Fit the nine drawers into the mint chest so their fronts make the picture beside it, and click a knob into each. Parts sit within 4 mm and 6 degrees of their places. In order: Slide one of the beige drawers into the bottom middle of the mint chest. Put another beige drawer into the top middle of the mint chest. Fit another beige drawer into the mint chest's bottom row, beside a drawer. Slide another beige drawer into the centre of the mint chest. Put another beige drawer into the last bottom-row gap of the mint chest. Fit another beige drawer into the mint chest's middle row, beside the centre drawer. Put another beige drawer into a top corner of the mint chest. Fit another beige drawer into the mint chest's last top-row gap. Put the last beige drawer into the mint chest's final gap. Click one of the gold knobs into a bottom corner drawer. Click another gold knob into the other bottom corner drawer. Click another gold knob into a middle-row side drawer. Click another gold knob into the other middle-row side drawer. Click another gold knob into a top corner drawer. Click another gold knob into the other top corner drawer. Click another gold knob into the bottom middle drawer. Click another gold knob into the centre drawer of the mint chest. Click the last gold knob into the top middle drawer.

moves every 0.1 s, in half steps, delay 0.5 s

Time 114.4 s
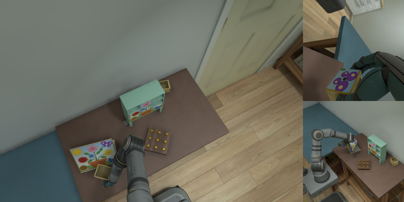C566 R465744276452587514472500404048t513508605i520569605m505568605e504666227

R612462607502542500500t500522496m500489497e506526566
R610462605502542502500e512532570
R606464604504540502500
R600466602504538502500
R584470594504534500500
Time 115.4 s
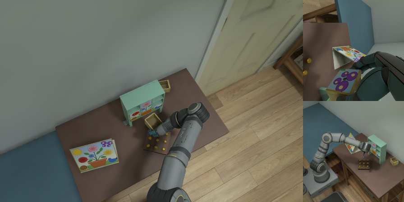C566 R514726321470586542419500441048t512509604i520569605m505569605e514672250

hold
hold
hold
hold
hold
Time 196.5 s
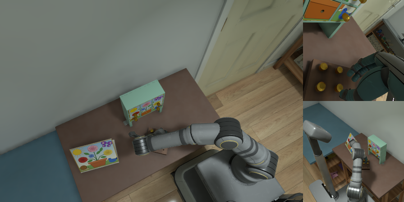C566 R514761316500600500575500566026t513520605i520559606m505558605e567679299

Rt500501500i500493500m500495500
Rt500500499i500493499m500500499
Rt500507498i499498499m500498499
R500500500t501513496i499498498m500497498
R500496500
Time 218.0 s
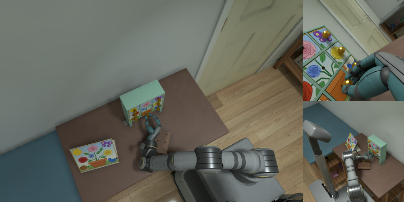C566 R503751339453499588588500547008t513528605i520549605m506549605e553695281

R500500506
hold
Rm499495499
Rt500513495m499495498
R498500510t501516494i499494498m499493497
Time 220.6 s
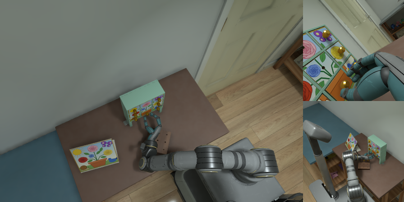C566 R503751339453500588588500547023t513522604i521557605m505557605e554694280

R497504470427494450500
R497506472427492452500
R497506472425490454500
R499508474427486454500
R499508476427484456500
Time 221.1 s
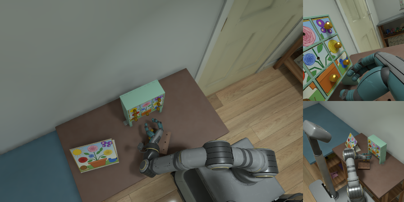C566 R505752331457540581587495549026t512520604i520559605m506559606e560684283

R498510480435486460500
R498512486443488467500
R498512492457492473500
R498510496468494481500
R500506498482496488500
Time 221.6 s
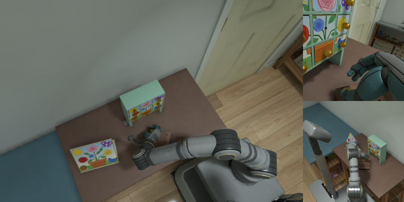C566 R505756323477587543582494557027t512520604i520559605m506559606e564680291

hold
R502500502
hold
hold
hold
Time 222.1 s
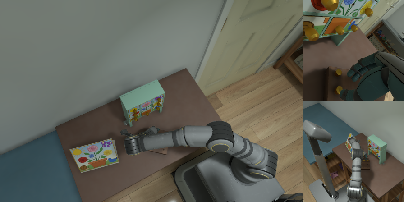C566 R505758319497600505576499564027t512520604i520559605m506559606e561685298

R502518500500500502500
R502536500t500502500i500497500m500497500
R502546500t500505500i500495500m500494500e490514496
R502544500
R502528500t500504500i500495500m500494500
Rt500504500i500495500m500494500
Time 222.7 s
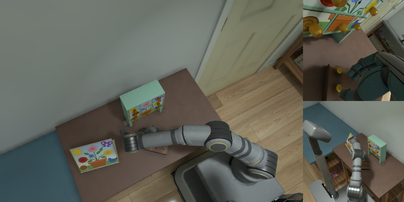C566 R505759318501600500575499566027t512520604i520559605m506559606e561686298

R502502502i500495500m500494500
Rt500504500i500495500m500494500
Rt500499500i500495500m500499499
Ri500494500
Rt500505499i500499499m500497498
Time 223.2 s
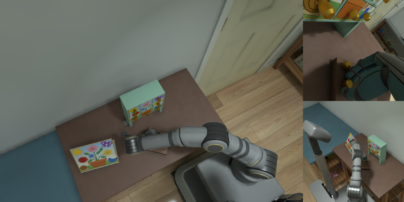C566 R505767318500600500576500566015t513525604i520553605m506552606e559689298

R500498500t501510497i499498498m499495498
R500486500t501508498i499500499m500496499
R502472500502500502500t501507498i499498499
R502466502510500506500t501507498m500495499
R504466506522500511500i499496498
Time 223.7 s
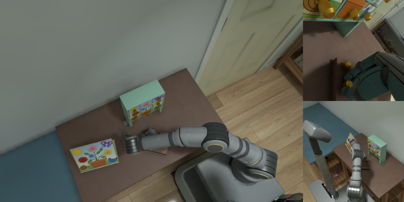C566 R505768318500600500575500566011t513525605i520547606m506549605e559689298

R504464510542500519500m499495498
R504460516557500525500i500496499
R506454520569500532500t500508498
R505452522577500536500
R505452524581500538500t500509498m500495498
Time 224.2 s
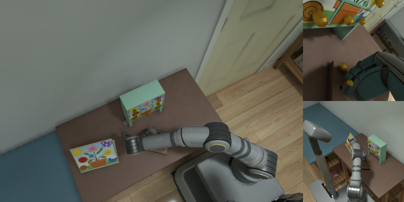C566 R505764318499600502575500566009t513527604i520549605m506548606e560687298

R505454526581500540500t500510497m500494497
R503454528581498542500t500511497i499496498
R505456530581496542500
R503460530577496542500
R503464532573496540500
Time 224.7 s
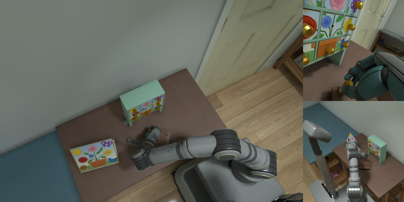C566 R505755323481588542577487563008t513527604i520548605m505547606e564680290

R501470528563496533500
R499478526551498527500t499507498i499498500m500495498
R495488526534498517500
R491494528518500510500
R493498522i499497499
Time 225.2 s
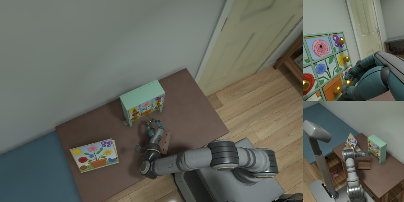C566 R505743331458533584582475551008t513527604i520547605m505547605e562682282

hold
hold
Rt500508498
Rm499494497
Rt500509498
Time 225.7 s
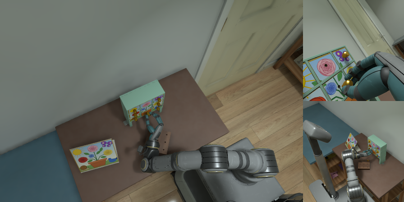C566 R504738337454500589586474544008t513527604i520548605m506548606e556689280

R500498506496500498500t500509497
R498496512494500496500
R498496514
R498496512
R498498510
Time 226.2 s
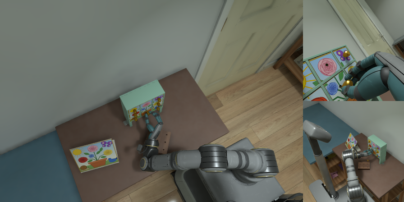C566 R504738337454500589586474544008t513527604i520548605m506547606e556690281

R500500510
R500500508
R500500508
hold
Rt499510498i499496499m500493497
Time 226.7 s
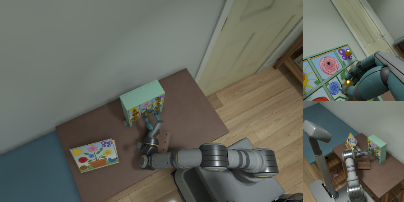C566 R503738339454503589585474545008t513527604i520548605m505547605e556689281

R500498506t499510497
hold
Rt500511497
Rt500513496i499496498m499492496
R498500508t501515495i499494497m499491495
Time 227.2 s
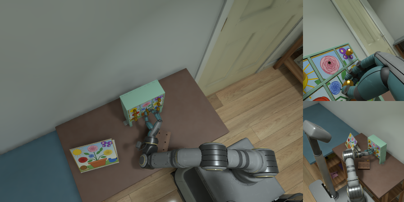C566 R503738340454503589585474545008t513527604i520548605m505547605e556690282

R496500510t501516494
R496500510t501516495
hold
hold
R498500512
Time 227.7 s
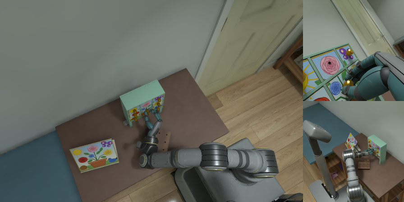C566 R503738340454503589585474545008t512527604i519547605m505547605e556689282

R496500514
R494500516
R494500518
hold
hold
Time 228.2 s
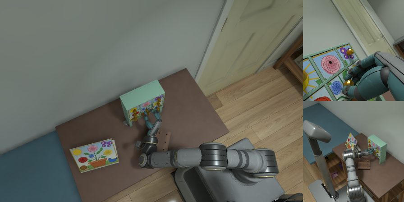C566 R502738341454503589585474545007t512527604i520547605m505547605e556690282

R498500510t500512496i499497499m499493497
R500500506t500504499i500499500m500498499
R500500504t500499500i500501500m500501500
Rt500499500i500501500
R500500504t500498500i500502500m500502500
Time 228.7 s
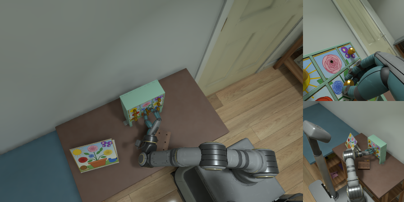C566 R502738342454503589585474545007t512527604i520547604m505547604e556690283

R502500500t500498500i500503500m500502500e500502492
R508500488t500494500i500507500m500508500e502496486
R515500474t500492500i500509500m500510500
R519498468496500498500t500495500m500508501
R517500470488500494500t500499500
R513506476472500485500
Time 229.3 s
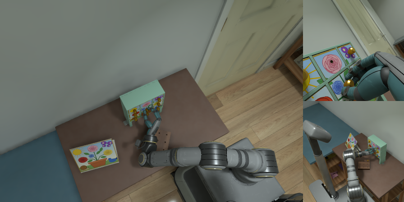C566 R502738342454503589585474545011t512525604i520549605m505549604e556690282

R508512480457502477500
R506520484441504467500
R504526486431506460500
R502530486425506460500
R500532488421504460500
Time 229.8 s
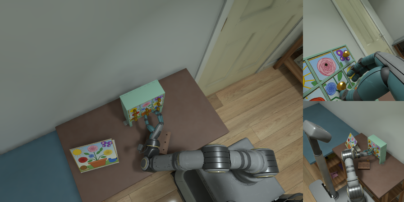C566 R505738336454507589585474546027t512519604i520558605m505558605e557688280

R500534490419502462500
R502536492419500462500
R502536492421500464500
R502536494425498466500
R500532496431498470500
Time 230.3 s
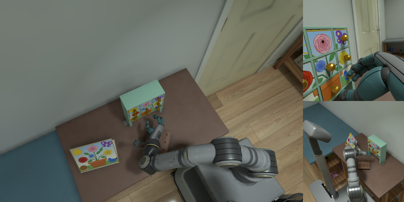C566 R506745332466557575580476555026t512520604i520558605m505559605e564679284

R500530498441498475500
R500524500454500479500
R502518500466500485500
R502510502480500492500
hold
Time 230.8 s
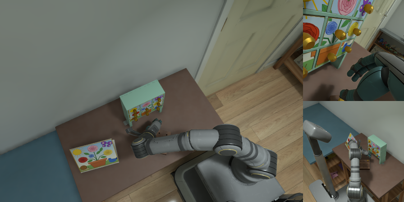C566 R507754328488595528576491564026t512520604i520558605m505559605e565679293

hold
hold
R502516500502500500500
R502534500t500504500i500499501m500497500
R502546500502500500500t500506500i500497501m500495500
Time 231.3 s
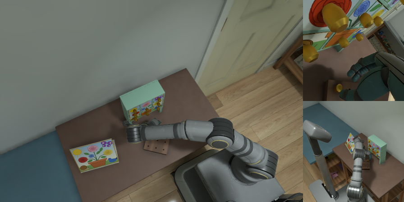C566 R507759327500600500575500566026t512520604i520558605m505559605e563685300

R502544500i500496500m500495500
R502530500t500505500i500494500m500495500
Rt500504500i500494500m500495500
R502502502t500504500i500495500m500495500
Rt500504500i500494500m500494500
Rt500499500i500494500m500499500
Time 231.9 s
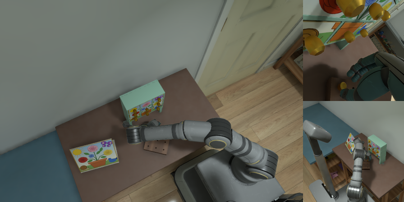C566 R507764327500600500575500566022t512522604i520558606m505556605e561687301

hold
Rt501506498i499498499m500497498
R502498500t501512497i499498498m500495498
R502484500502500500500t501509498i499500499m500497499
R502468500506500502500t501508498i499498499m500497499
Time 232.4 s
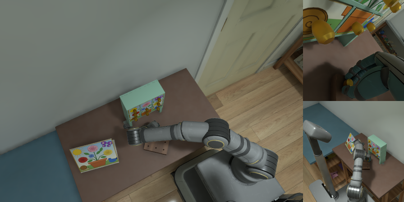C566 R507767327500600500575500566010t513527605i520550606m505550606e561688301

R502452500520500510500t501508498i499496498m500496498
R502444500538500519500i499495498
R502432500557502527500e525450445
R502424500573502532500t500509497m499495498
R502418500583502536500t500510497
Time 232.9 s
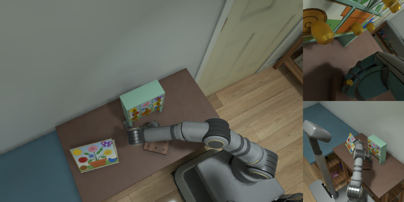C566 R507767327500600500575500566009t513528604i520549606m506549606e561688301

R502418504587500538500t500511497i499494499
R502420506587498542500t501511496i499494498
R502422510587496544500m500494498
R500426514585496546500
R500432518583494546500
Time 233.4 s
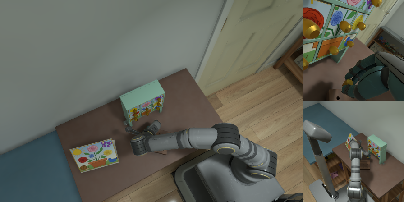C566 R507754328486594531576490564008t513528605i520549605m506549605e565679293

R498444520573496542500
R493458522563496535500
R491476526543498523500
R489488528526498513500
R493496522
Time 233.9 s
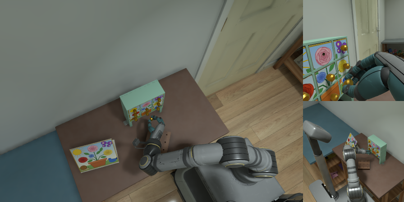C566 R506735331463548579581476553007t513529604i520549605m505548606e567676282

R498498512504500502500
hold
hold
R496498504500502500500
R494498508498504500500
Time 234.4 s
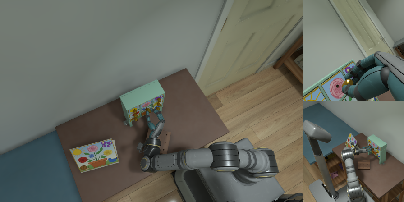C566 R504725336454502589586474545007t513528604i520549605m505548606e562681280

R494498510
R496498510
R498498510500502500500t500511497
R500500510
R500500510
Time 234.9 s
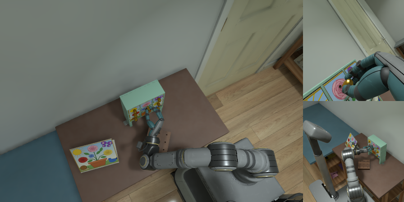C566 R504725337454500589586474544007t513528604i520549605m505548606e561682280

R498500508
hold
hold
hold
R498500510t501515495i499493498m500493496
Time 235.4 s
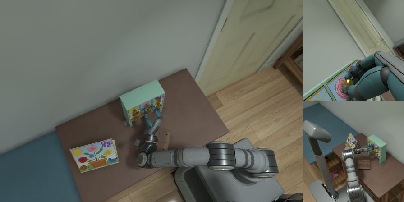C566 R503725339456500590587474542008t513528604i520549605m505548606e560684281

R496500512t501516495m500492496
Rt501516494i498492497
hold
hold
R496500514
R494500518
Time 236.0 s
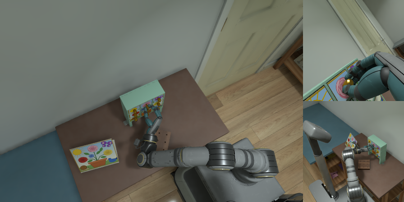C566 R502725339457500590587474542007t513529604i520549605m505548605e560684281

R494500520
R491500522
R491500522
hold
hold
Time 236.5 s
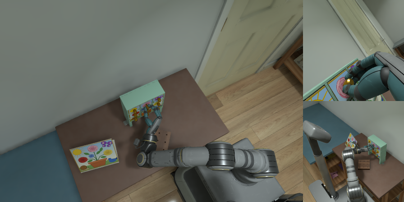C566 R502725340457500590587474542007t513529604i520549605m506548605e560684282

hold
R500500506
R506500492
R508500490
R508500492
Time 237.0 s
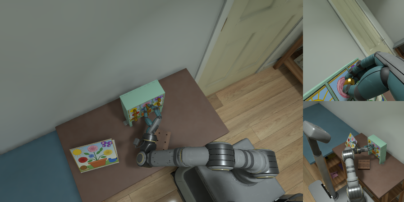C566 R502725340457500590587474542006t512530604i520549605m506548605e559685282

hold
R502498502
R500500506
R500500508
R500500508
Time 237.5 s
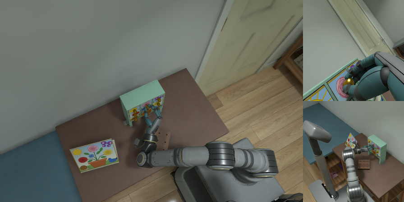C566 R502725339457500590587474542007t512529604i520549605m506548605e560684281

R498498508
hold
hold
hold
R500500508
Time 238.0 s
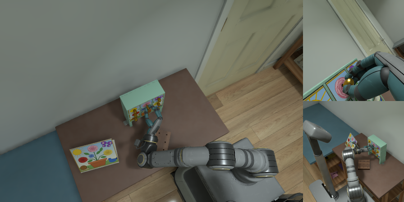C566 R503725339457500590587474542007t512529604i520549605m506548605e560684281

R498500512500498500500
R496500518
R494498518
R494498516
hold
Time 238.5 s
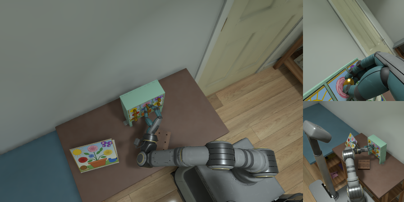C566 R502725340457500590587474542007t512529604i520549605m506548605e560684282

hold
R498500508t502512496i499494498m499494497
R498500506t501504499i500498499m500498499
R500500504t500499500i500501500m500501500
Ri500501500
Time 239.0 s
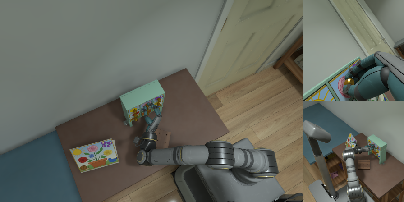C566 R502725342456500590587474543007t512529604i520549605m506548605e560684282

Rt500498500i499502500m500502500
R502498502t500497500i500503500m500502500
R508498490t500494500i500507500m500507500
R515500476t500495500i500504500m500505500
R517502462496500500500t500492500i500507500m500509500
R513508454492500498500t500488500i500510500m500511500
R497522442480500492500t500488500i500512500m500512500
R480536432472500485500
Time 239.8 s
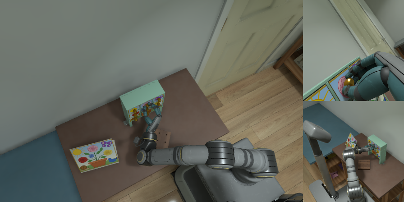C566 R502725342456500590587474543012t512527604i520552605m505551605e560684282

R470546429468500483500
R468548433472500485500
R473540445480500490500
R481530458488500494500
R491518476
